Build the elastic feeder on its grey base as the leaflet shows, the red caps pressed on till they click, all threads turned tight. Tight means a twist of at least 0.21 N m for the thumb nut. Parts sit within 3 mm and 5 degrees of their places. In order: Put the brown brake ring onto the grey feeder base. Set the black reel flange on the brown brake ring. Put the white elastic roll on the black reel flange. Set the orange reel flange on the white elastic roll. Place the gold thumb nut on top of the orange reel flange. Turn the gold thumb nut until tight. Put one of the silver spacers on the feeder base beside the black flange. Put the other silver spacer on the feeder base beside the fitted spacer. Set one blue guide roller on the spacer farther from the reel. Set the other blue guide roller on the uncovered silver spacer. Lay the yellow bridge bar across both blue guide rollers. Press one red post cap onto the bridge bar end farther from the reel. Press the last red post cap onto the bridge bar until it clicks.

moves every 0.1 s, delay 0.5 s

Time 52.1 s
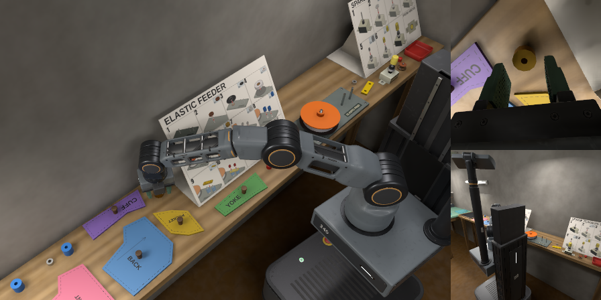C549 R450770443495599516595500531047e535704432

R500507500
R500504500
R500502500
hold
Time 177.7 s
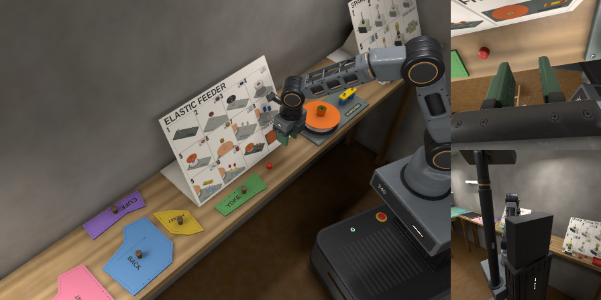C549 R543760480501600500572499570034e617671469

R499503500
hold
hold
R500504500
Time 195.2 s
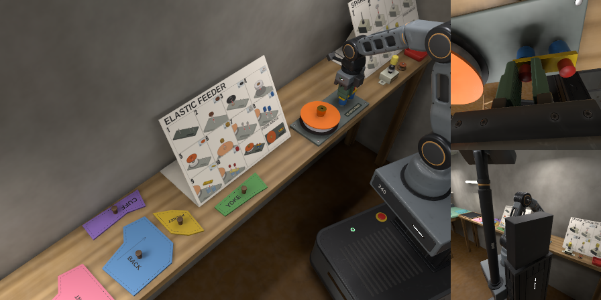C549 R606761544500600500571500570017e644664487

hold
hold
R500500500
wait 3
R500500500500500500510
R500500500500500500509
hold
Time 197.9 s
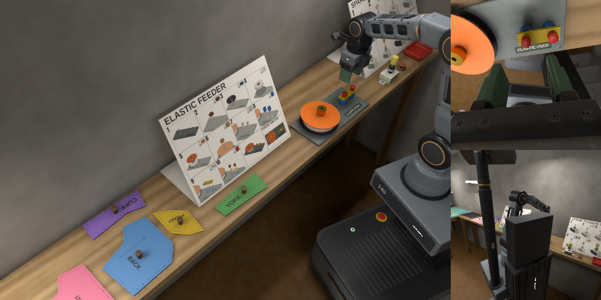C549 R606739544500600500571500570061e649660478

hold
hold
hold
hold
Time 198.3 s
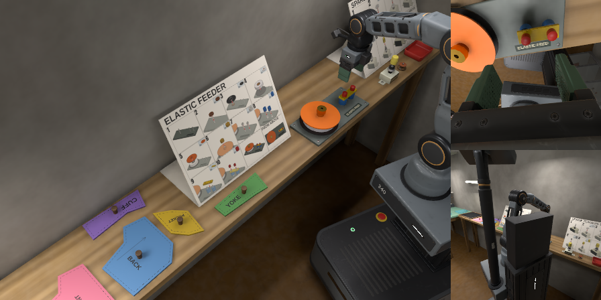C549 R606738544500600500571500570081e649660478

hold
hold
hold
hold
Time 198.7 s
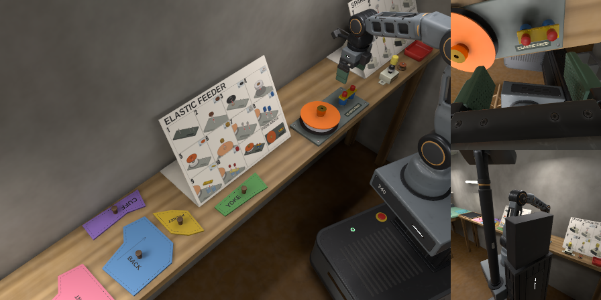C549 R606738544500600500571500570094e649660478

hold
hold
hold
hold
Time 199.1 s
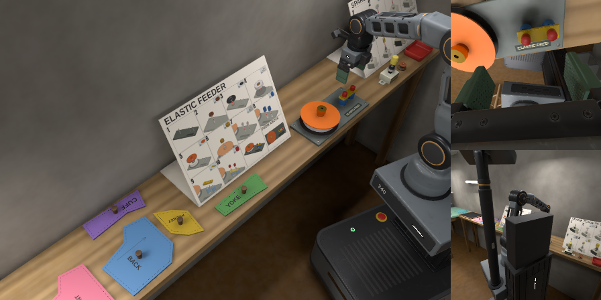C549 R606738544500600500571500570094e649660478

hold
hold
hold
hold
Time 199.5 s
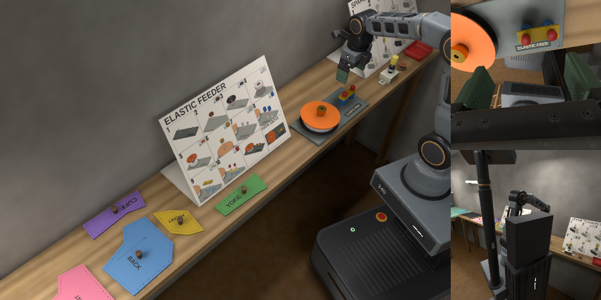C549 R606738544500600500571500570094e649660478

done
